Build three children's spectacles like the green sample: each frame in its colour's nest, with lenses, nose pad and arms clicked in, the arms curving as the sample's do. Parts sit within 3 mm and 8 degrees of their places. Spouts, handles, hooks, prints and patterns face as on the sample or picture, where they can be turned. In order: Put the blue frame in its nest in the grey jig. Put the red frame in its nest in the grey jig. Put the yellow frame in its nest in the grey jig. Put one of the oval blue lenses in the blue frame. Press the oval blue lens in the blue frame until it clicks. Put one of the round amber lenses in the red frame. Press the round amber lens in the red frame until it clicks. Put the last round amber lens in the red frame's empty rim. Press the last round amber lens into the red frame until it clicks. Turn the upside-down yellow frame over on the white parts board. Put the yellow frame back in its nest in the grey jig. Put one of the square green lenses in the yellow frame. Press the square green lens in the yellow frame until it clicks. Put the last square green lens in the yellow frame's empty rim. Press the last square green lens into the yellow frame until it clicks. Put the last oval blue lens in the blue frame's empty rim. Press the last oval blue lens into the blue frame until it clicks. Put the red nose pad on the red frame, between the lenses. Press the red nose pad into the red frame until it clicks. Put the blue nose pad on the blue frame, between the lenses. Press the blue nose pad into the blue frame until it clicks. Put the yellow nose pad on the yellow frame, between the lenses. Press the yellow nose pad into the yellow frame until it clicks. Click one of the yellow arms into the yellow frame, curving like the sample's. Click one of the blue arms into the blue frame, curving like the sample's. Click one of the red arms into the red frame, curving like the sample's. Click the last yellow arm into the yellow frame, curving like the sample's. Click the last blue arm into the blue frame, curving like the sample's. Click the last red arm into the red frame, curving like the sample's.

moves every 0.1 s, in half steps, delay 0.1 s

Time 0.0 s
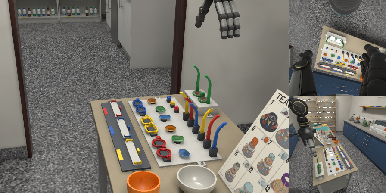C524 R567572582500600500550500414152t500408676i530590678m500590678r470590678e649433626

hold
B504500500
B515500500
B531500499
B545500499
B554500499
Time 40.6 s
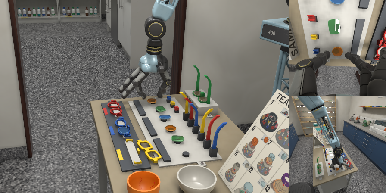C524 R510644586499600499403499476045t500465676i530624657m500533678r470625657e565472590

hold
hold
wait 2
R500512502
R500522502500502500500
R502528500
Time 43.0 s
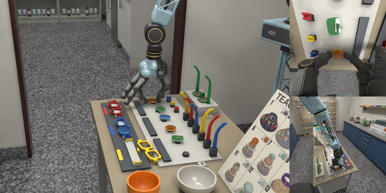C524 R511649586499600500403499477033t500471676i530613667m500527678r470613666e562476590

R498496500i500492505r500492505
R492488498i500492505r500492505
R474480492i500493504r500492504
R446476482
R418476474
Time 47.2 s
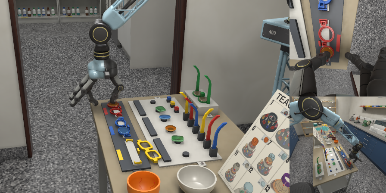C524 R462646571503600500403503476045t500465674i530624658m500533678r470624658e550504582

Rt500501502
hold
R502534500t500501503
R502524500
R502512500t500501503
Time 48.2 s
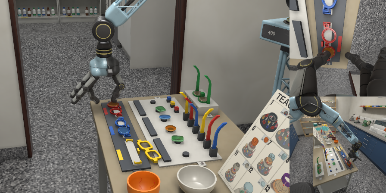C524 R466642569500600500404500471045t500465678i530624658m500533678r470624657e553497581

R574496448500474502500i500501499
R582498442500472500500t500499499
R584500442500470500500
R584502442500470500500
R584500444500470498500
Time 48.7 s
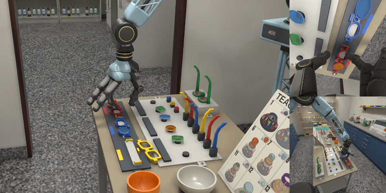C524 R485641556499600499413498450046t500464676i530625657m500534678r470625657e559487576

R584500442500472498500
R584500442500472498500
R584500442500470500500
R584500444500470500500
R584500444500470498500
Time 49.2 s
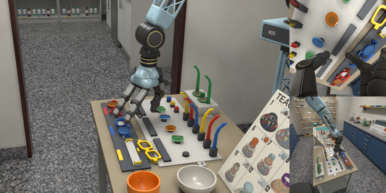C524 R507641541498600499430498429046t500464676i530625657m500534678r470625657e567478569

R580500444500472498500
R570504452500476500500
R554506462500482500500
R534510476500488498500
R516514488
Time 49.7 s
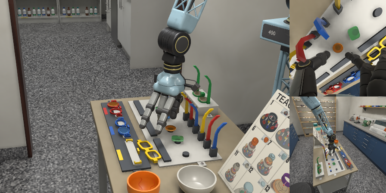C524 R525643528499600499447499415046t500464676i530625657m500534678r470625657e575473560

R506512498
R502504500
hold
hold
hold
hold
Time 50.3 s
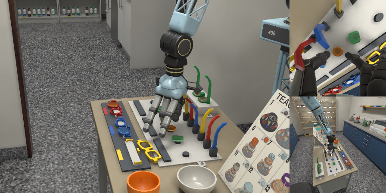C524 R526644528500600499448499415046t500464676i530625657m500534678r470625657e574474560

hold
R498512500498498500500
R498522498
R498526500
R500522498
R502514500
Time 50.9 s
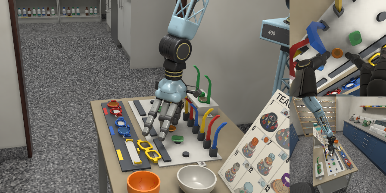C524 R526649528500600498449498414046t500464676i530625657m500534678r470625657e572478560

hold
Rt500502500m500499500
Rt500505500m500495500
hold
Rt500505500m500495500
Rt500501500m500499500
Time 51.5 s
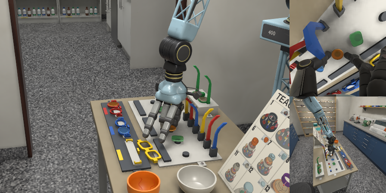C524 R526649528500600499449499414038t500468676i530625657m500529678r470625657e572478559

Rt500504499i500498502m500495499r500498502
Rt500507498i500493506m500491497r500493506
Rt500508498m500488497
Ri500492506m500490497r500492506
Rt500508498i500492506r500492506
Ri500492506r500492506
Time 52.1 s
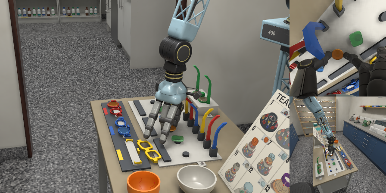C524 R526649528500600498449498414034t500470675i530616664m500527677r470615664e572478559

Ri500492505r500492505
Ri500492505r500492505
R498500500i500492505m500490497r500492505
R496492502500502502500i500492505r500492505
R488484508500506500500i500492505r500492504
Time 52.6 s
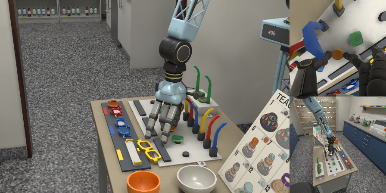C524 R526649528500600498448498414033t500470675i530605671m500527677r470605672e572478560

R468478520500514500500
R444480536500524500500
R426484548500534500500i500499500r500496502
R416486552500538500500
R412486554500538500500
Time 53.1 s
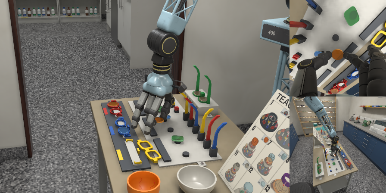C524 R513644535499600499432498426033t500470675i530598675m500527677r470597676e570477564

R412486554500538500500i500498501
R414486554500538500500
R414486554500538500500
R414486552500538500500
R416490552500538500500
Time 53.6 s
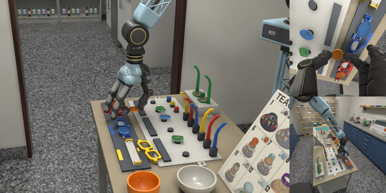C524 R490640549499600499411499454033t500470675i530596676m500527677r470595677e563483571

R428500544500532502500
R442510538500526502500
R464518522500516502500
R484520510
R496514502
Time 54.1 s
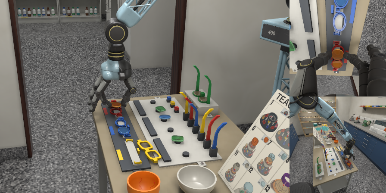C524 R475642559499600499403499476033t500470675i530596676m500527677r470595677e557491575

R500504500500500500500
hold
hold
hold
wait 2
R500506500
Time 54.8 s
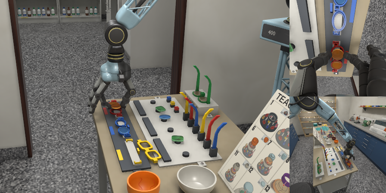C524 R475643559499600499403499476033t500470675i530596676m500527677r470595677e556493575

R500512502500502498500
R500516502
R498514502t500506499m500493499
R500508500t500502500m500497500
Rt500499500m500501500
